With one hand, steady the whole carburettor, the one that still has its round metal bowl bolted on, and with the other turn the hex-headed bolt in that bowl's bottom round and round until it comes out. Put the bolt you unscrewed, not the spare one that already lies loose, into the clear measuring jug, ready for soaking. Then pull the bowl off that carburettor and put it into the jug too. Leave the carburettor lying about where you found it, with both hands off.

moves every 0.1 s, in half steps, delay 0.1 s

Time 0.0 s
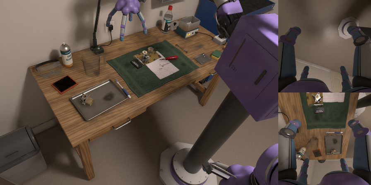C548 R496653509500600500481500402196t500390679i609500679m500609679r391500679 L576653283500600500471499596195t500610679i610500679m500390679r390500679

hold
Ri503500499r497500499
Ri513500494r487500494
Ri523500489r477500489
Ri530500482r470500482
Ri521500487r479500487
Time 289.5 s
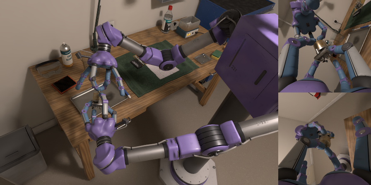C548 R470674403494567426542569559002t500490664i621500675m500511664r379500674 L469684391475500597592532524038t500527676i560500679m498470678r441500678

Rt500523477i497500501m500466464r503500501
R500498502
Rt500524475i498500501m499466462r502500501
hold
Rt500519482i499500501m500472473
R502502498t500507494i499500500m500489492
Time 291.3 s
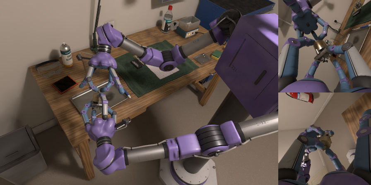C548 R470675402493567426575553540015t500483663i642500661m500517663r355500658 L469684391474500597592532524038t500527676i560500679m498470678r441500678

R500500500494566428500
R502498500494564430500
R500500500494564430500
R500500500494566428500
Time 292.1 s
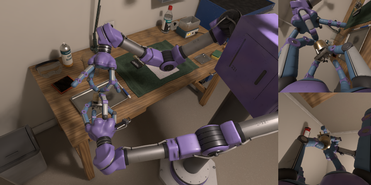C548 R470675402493567426575454452014t500483663i645500659m500517663r354500658 L469684391474500597592532524038t500527676i560500679m498470678r441500678

R500500500494566430500i502500498
R500500500494566430500
R500500500494564428500
R500500500492564428500
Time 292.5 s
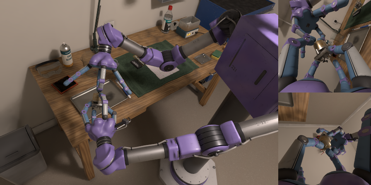C548 R470675402492567426512427432014t500483663i644500659m500517663r354500658 L469684391474500597592532524038t500527676i560500679m498470678r441500678

R500500500492564428500
R500500500494564428500
R500500500494566428500
R500500500494566430500
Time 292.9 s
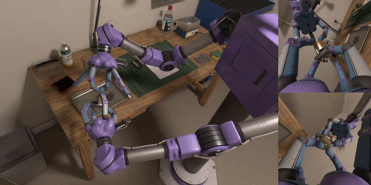C548 R470675402493567426443436448014t500483663i644500659m500517663r354500658 L469684391474500597592532524038t500527676i560500679m498470678r441500678

R500500500494564430500
R500500500492564428500
R500500500492566428500
R500500500494566428500
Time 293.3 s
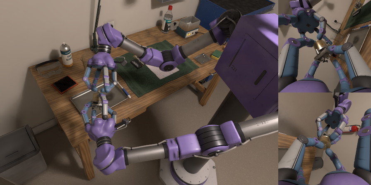C548 R470675402493567426403477489014t500483663i644500659m500517663r354500658 L469684391474500597592532524038t500527676i560500679m498470678r441500678

R500500500494564428500
R500500500492564430500
R500500502492566430500
R500500500494558436500
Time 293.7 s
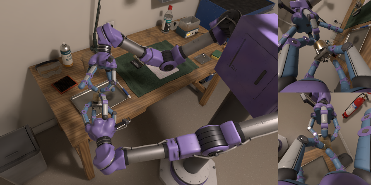C548 R470675402492567426411529536014t500483663i644500659m500517663r354500658 L469684391474500597592532524038t500527676i560500679m498470678r441500678

R500500500494548446500
R500500500496532466500
R502500500499514486500
hold
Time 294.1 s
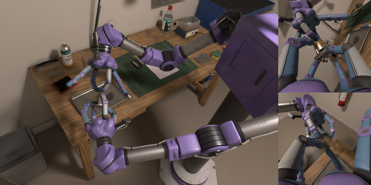C548 R470675403492567426441556557014t500483663i644500659m500517663r354500658 L469684391474500597592532524038t500527676i560500679m498470678r441500678

R500500500
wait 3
R500498500
hold
hold
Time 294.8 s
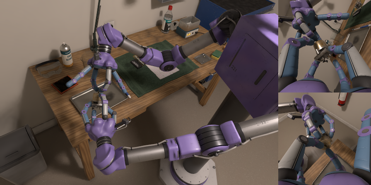C548 R470675402492567426441557557014t500483663i644500659m500517663r354500658 L469684391474500597592532524038t500527676i560500679m498470678r441500678

Rt500502500i502500498m500498500
Rt500505500m500495500
Rt500505500m500495500
Rt500505500m500494500
Rt500505500m500494500
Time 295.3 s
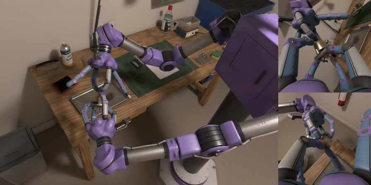C548 R470675402492567426441557557006t500488663i643500660m500514663r354500658 L469684391474500597592532524038t500527676i560500679m498470678r441500678

Rt500501499m500498498
Rt500503496i501500499m500494494r503500502
Rt500505496m500492494r504500503
Rt500506497i499500500r505500504
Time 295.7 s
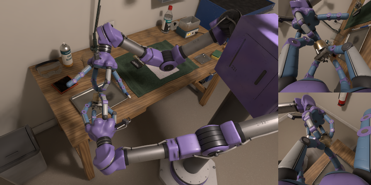C548 R470675403492567426441557557003t500489663i643500661m500512663r356500659 L469684391474500597592532524038t500527676i560500679m498470678r441500678

Rm500491495r504500504
Rt500506496i500500499m500490494r504500504
Rt500507495i502500498m500489492r504500503
R500502498500498502500t500507494m500488491r500500499
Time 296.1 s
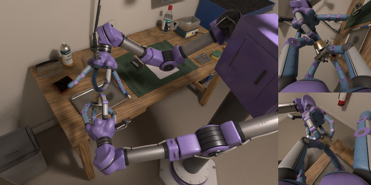C548 R470675403492567426441557557003t500490664i636500666m500512664r361500663 L469684391474500597592532524038t500527676i560500679m497470678r441500678

R502502498503488512500t500508494i504500497m500487491r499500499
R502502498503478524500m500486490r502500501
R500500498504468536500t500509493r504500503
R500502498504458546500i501500499m500485489r504500503
